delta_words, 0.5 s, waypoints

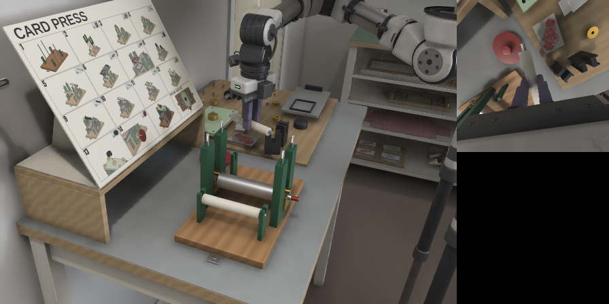R 70 439 946, 0 100 0, 69 0 72, 19. Base. Camera 550, 2 48 88, 100 -4 0

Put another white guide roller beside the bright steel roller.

R right 18 up 13 near 121 ccw 19 close 11 B500500500
